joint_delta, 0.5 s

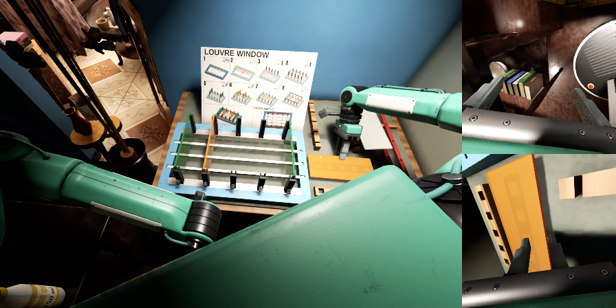R joints 41 76 -71 79 101 -90 -63, 373 -582 46, -49 27 -83, 72 -40 -56, 28. L joints 77 4 -120 123 -111 100 -97, 298 65 90, 16 46 -87, -66 -61 -44, 110. Torso joints 793. Base. Head -24 56. Camera 120 -32 713, 52 -22 -83, -40 -92 0

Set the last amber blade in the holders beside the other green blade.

R487517498533505518513500 B500500500 E500500
